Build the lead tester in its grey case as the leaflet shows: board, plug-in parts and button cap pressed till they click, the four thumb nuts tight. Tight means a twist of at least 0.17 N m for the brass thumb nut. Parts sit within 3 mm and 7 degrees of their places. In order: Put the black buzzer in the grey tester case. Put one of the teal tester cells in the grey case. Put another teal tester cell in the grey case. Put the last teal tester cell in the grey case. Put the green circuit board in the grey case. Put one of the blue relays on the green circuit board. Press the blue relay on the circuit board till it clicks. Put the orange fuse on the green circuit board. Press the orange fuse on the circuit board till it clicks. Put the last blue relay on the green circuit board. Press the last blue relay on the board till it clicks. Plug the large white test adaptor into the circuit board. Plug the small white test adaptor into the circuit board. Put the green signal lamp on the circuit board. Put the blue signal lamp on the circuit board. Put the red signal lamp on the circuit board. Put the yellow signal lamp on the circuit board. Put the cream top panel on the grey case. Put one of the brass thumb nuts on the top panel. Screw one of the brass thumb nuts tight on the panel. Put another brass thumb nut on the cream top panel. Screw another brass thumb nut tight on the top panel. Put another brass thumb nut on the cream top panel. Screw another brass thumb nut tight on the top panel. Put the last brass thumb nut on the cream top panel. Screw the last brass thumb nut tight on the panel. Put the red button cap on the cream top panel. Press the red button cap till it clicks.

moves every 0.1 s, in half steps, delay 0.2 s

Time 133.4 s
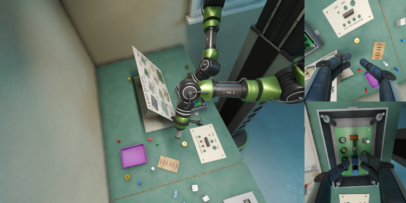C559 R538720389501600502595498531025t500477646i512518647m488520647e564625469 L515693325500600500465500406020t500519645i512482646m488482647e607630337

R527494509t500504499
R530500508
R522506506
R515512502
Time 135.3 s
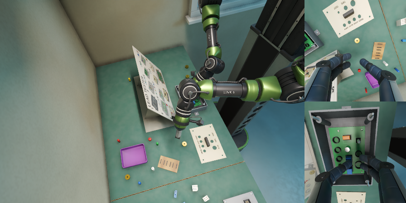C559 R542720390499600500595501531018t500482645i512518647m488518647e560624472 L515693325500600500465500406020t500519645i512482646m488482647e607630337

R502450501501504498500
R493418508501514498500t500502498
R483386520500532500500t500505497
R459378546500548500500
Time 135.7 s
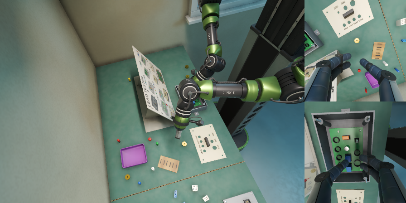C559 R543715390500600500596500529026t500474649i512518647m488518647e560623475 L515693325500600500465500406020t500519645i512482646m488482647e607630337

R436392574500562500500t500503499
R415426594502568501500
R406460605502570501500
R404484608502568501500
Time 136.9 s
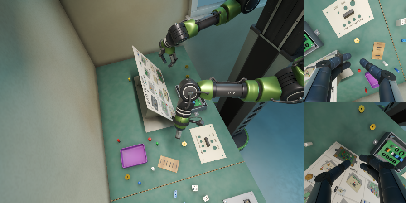C559 R500692436501600499577498436020t500480646i512518647m488518647e594624447 L515692325500600500465500406020t500519645i512482646m488482647e607630337

R387508626502502501500
R388518624
R399546613
R414578596
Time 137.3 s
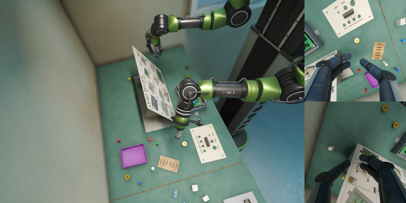C559 R481693457501600499574499433020t500480646i512518647m488518647e576629437 L515692325500600500465500406020t500519645i512482646m488482647e607630337

R442602568
R464608542
R486590520
R496566507
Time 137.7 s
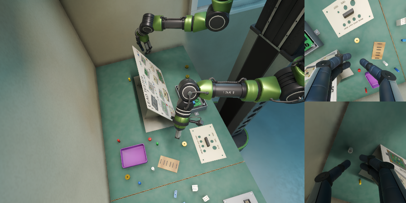C559 R467706472501600499574498433020t500480646i512518647m488518647e560630439 L515693325500600500465500406020t500519645i512482646m488482647e607630337

R500536500
hold
hold
R503500499
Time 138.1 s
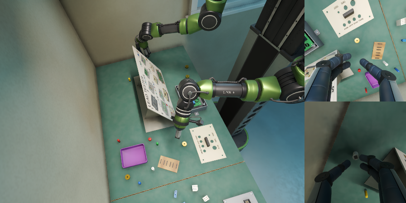C559 R466717474501600500574499433020t500480646i512518647m488518647e556630440 L515692325500600500465500406020t500519645i512482646m488482647e607630337

hold
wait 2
R500516500
R500532500500498500500
R500546500
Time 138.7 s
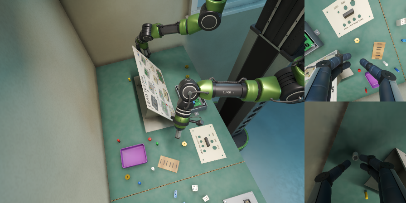C559 R466718473500600500574499433020t500480646i512518647m488518647e556630440 L515693325500600500465500406020t500519645i512482646m488482647e607630337

R500546500
R500532500
hold
hold
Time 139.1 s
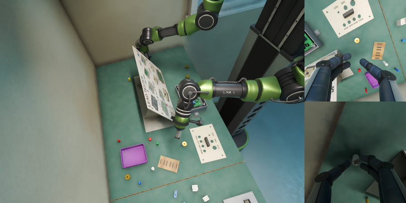C559 R465726473501600500575499434020t500480646i512518647m488518647e552630441 L515693325500600500465500406020t500519645i512482646m488482647e607630337

Rt500505500i500495500m500495500
Rt500506500i500494500m500494500
Rt500506500m500494500
Rt500506500i500494500m500494500
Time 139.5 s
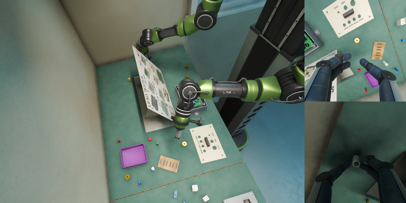C559 R465726474501600500575499434014t500484646i512515647m488515647e552630442 L515693325500600500465500406020t500519645i512482646m488482647e607630337

Rt500503499i500498499m500498499
R503500499t500505497i500496498m500496498
Rt500505497
hold
hold
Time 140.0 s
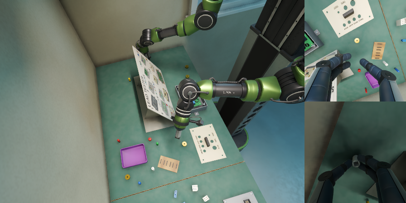C559 R465726473501600500575499434010t500486646i512513647m488513647e552630442 L515693325500600500465500406020t500519645i512482646m488482647e607630337

R502472501
R502442501
R503400499
R507370495
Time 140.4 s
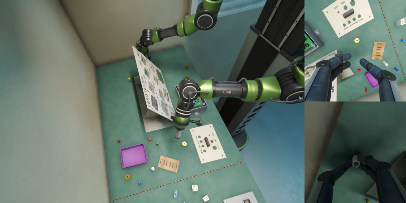C559 R465724474501600500575499434010t500486645i512513647m488513647e554630441 L515693325500600500465500406020t500519645i512482646m488482647e607630337

R517354482
R535356465500500500500
R559382435
R582414411
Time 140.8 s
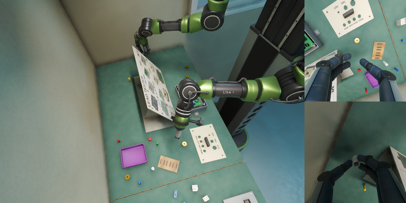C559 R467703472500600500575500434010t500486645i512513647m488513647e563630438 L515693325500600500465500406020t500519645i512482646m488482647e607630337

R599450394
R606476386
R610492384
R611500382498498499500
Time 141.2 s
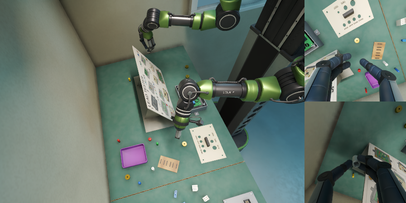C559 R480688457500600500575500434010t500486645i512513647m488513647e582628438 L515693325500600500465500406020t500519645i512482646m488482647e607630337

R609502381498490499500
R608502383498480499500
R607500384498470499500
R608502387498464499500
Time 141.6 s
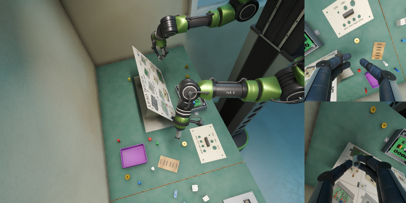C559 R498688436500600501577501436010t500486645i512513647m488513647e595622452 L515693325500600500465500406020t500519645i512482646m488482647e607630337

R605502388498458499500
R601502390499456497500
R602502388499452497500
R604504385499450497500
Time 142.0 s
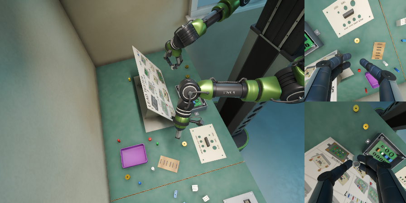C559 R516688417499600501589501454010t500486645i512513647m488513647e587619474 L515692325500600500465500406020t500519645i512482646m488482647e607630337

R605518383498450499500
R603538387499452497500
R590572402499454497500
R571604426499458497500
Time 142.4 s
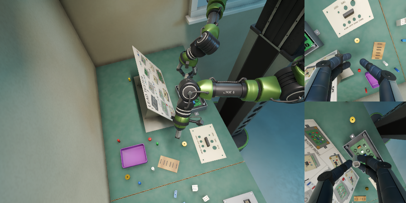C559 R533689398499600501598501481010t500486645i512513647m488513647e565622476 L515693325500600500465500406020t500519645i512482646m488482647e607630337

R546620453499466497500
R525618477499478497500
R511594493498488499500
R504566500
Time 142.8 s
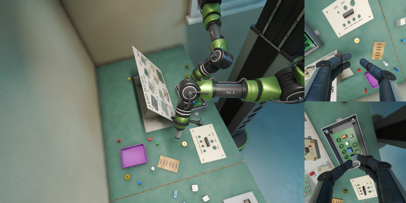C559 R544706386500600502600500504010t500486645i512513647m488513647e559626467 L515693325500600500465500406020t500519645i512482646m488482647e607630337

R503536499
R503518499
hold
hold
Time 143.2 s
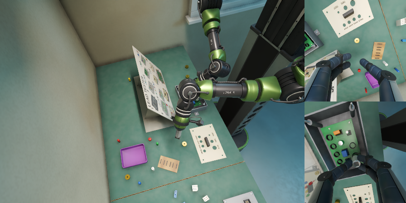C559 R545717385500600501600500508010t500486645i512513647m488513647e559627464 L515693325500600500465500406020t500519645i512482646m488482647e607630337

hold
hold
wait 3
R499502502500500496500
R496504502500500493500
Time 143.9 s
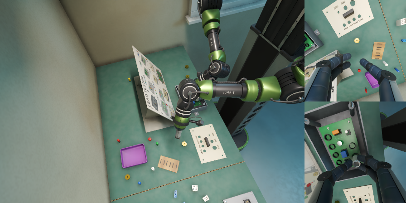C559 R545718385500600501600500508010t500486645i512513647m488513647e559627464 L515693325500600500465500406020t500519645i512482646m488482647e607630337

R499506502500500493500
R499508502
R502508501
R502508501
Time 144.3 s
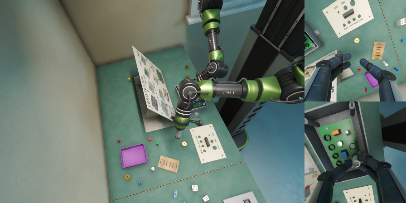C559 R545719385504600501600496508010t500486645i512513647m488513647e560627464 L515693325500600500465500406020t500519645i512482646m488482647e607630337

R502506501
Rt500503499i500495498m500495498
hold
hold
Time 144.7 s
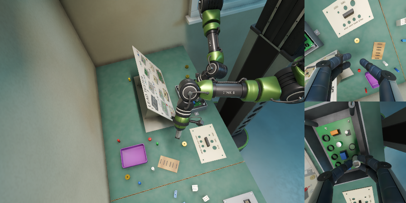C559 R545720385504600501600496508010t500486645i512513647m488513647e560627464 L515693325500600500465500406020t500519645i512482646m488482647e607630337

Rt500507498i500494498m500493498
R502502501t500512495i500491496m500490496
R502504501t500513495i500490496
R502508501m500490496
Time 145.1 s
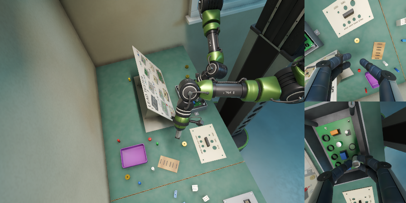C559 R545720385504600501600496508009t500486645i512512646m488512647e560627464 L515693325500600500465500406020t500519645i512482646m488482647e607630337

R502510501
R502514501
R502516501t500511496m500490496
R502518501
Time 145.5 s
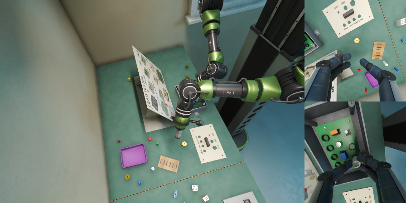C559 R545721385504600501600496508008t500487645i512512646m488512646e560627464 L515693325500600500465500406020t500519645i512482646m488482647e607630337

hold
R501516503t500512495m500491497
hold
R501516503501498498500
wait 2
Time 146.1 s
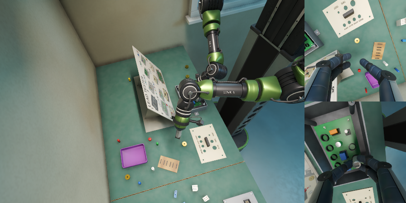C559 R545721385504600501600496508007t500488644i512512646m488512646e560627463 L515693325500600500465500406020t500519645i512482646m488482647e607630337

hold
R502506501
R502500501t500508497i500493498m500493498
R502500501t500503499i500497499m500497499
Rt500499500i500501500m500501500
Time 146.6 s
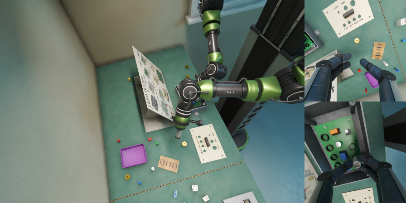C559 R545721385504600501600496508008t500488644i512513646m488512646e560627463 L515693325500600500465500406020t500519645i512482646m488482647e607630337

Rt500498500i500502500m500502500
Rt500497500i500503500m500503500
hold
R502500501
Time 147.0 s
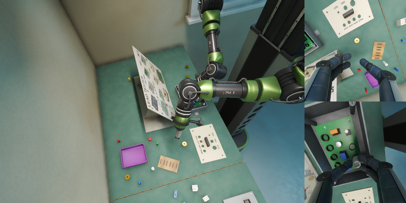C559 R545721385504600501600496508012t500485644i512515646m488515646e560627463 L515692325500600500465500406020t500519645i512482646m488482647e607630337

hold
Rt500498500 L499500497t500497500i500502500m500503500
Rt500499500 L486506485500506500500t500497499i500502499m500503499
L468516467500514500500t500498500i500502500m500502500
L440530440500528500500t500497499i500503499m500503499
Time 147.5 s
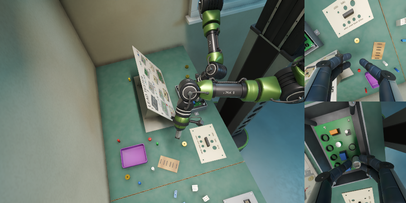C559 R545721385504600501600496508016t500483644i512516646m488516646e560627464 L515693325500600500465500406017t500517645i512483646m488484647e607630337

Ri500501500m500502500 L417540417500542500500t500500501i500501501m500500501
Rt500498501 L403546401500556500500t500496499i500502499m500503499
Ri500501500 L398548394499564502500t500501501i500499501m500499501
Rt500498501i500501500m500501500 L396552393499564502500m500499500
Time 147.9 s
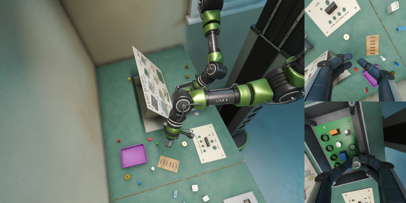C559 R545721385504600501600496508017t500483644i512517646m488517646e560627464 L502699312501600500445501416013t500516645i512485646m488485646e596630337

L401554396500560504500i500499501
L415558411500550504500t500501500
Rt500499500 L435558429500538504500
L461552459498524503500
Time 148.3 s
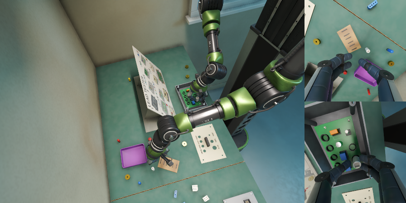C559 R545721385504600501600496508019t500482645i512518646m488518646e560627464 L485709295501600501419501441015t500516646i512484647m488484647e577626329

L483540481
L498524496
Rt500499501
L502502501
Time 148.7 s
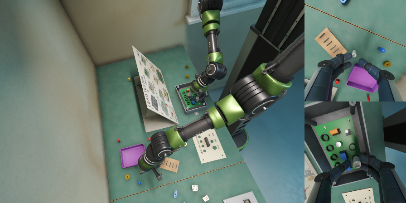C559 R545721385504600501600496508020t500481645i512518646m488518646e560627464 L480717289500600500414500450015t500517645i512484647m488484647e568623325

hold
Rt500499500
hold
hold
hold
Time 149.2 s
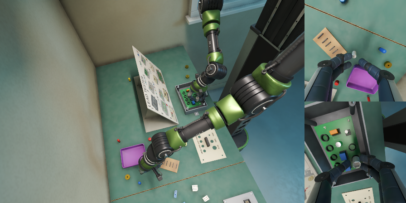C559 R545721385504600501600496508020t500480646i512518646m488518646e560627464 L480717289500600500414500450015t500517645i512484647m488484647e568622325

L502506501
L501516503500502500500
L501532503
L501542503
Rt500501500 L502540501500502500500
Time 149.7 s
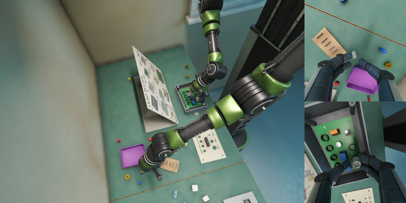C559 R545721385504600501600496508021t500480646i512518646m488518646e560627464 L480719290500600500413500450015t500517645i512484647m488484647e566622324

L502530501
hold
L503506502
hold
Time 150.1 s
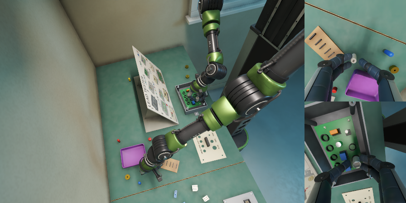C559 R545721385504600501600496508020t500481645i512518646m488518646e560627464 L479726290500600500413500451015t500517645i512484647m488484647e561619322

Lt500496500i500505500m500504500
Lt500495500m500505500
Lt500495500i500506500m500505500
Lt500495500i500506500m500505500
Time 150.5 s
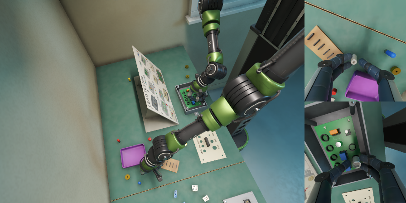C559 R545721385504600501600496508020t500481646i512518646m488518646e560627464 L480726290500600500413500451012t500515645i512486647m488486647e560619322

Lt500499500i500506500m500505500
Lt500499499i500502499m500501499
Rt500500499 Lt500495498i500504498m500503499
Li500503498
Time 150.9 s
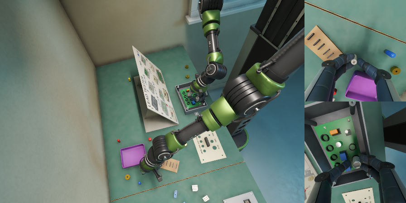C559 R545721385504600501600496508020t500481646i512518646m488518646e560627464 L479726290500600500413500451005t500512646i512491648m488490647e560619322

Lt500494498m500503499
Li500504498
hold
Rt500500501
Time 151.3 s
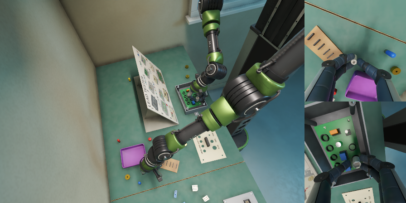C559 R545721385504600501600496508020t500481645i512518646m488518646e560627464 L480726290500600500413500451004t500511645i512490647m488490647e560619322

hold
hold
R502472501 L500472500
R495442504500502500500 L503444502500496500500
R468414519500510500500 L520412517500476500500
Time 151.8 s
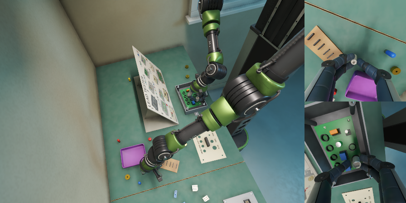C559 R545721385504600501600496508020t500481646i512518646m488518646e560627464 L480726290500600500413500451004t500511645i512490647m488490647e561619322

R438402538501516503500t500501500i500499500m500499500 L544396535500454500500
R408402555501524503500t500503499m500498500 L575408562500428500500
R389406567501528503500t500501500m500499500 L601434585500410500500
R377410572501534503500 L618466599500394500500
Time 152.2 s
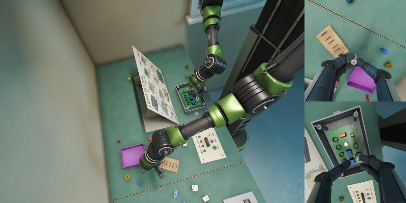C559 R538707389504600501600496502019t500481646i512518646m488518646e566624471 L483712293500600500422500438004t500511645i512490647m488490647e577626330

R371412573502538504500 L625484603499384502500
R374412577502540504500 L623496602499378502500
R379412584502540504500 L620500600500378500500
R390412598502542504500 L612502602500376500500
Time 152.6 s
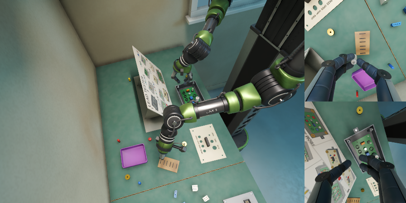C559 R517691401504600500598496483018t500482646i512517646m488517646e581623467 L503705310499600500472500404004t500511645i512490647m488490647e594630337

R401410609504542505500 L604500607503378499500
R418410621504542505500 L593500615510382511500
R432410632502542504500 L584500621516390523500
R444412639502540504500 L572500623522392529500
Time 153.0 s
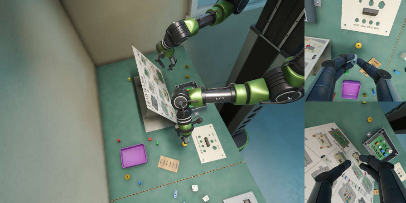C559 R499676417503600499591497459018t500482646i512517646m488517646e587625454 L522705328496600500543501410004t500511645i512490647m488490647e601630337

R452412641502538504500 L561500621528392528500
R457414641503536502500 L548500621528388516500
R457416641503532502500 L539502623528388500500
R461426626503526502500 L533502630522390483500
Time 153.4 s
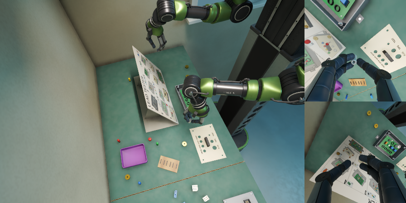C559 R489661440501600499579498439018t500482646i512517646m488517646e583627442 L533705349478597504586522454004t500511645i512490647m488490647e613629335

R468440602503520502500 L532502639515396467500
R480462565 L533504649508404463500
L537510654505412468500
L535532630502428480500
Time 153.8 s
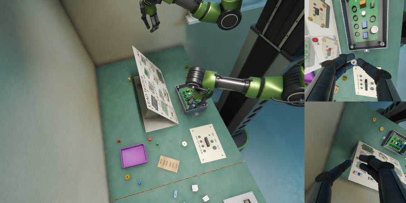C559 R483649461500600499569500428018t500482646i512517646m488517646e572629438 L538705371485599501597515517004t500511645i512490647m488490647e606630336

R503498502 L529556593503446490500
L518564552505468496500
L508556521
L503534506
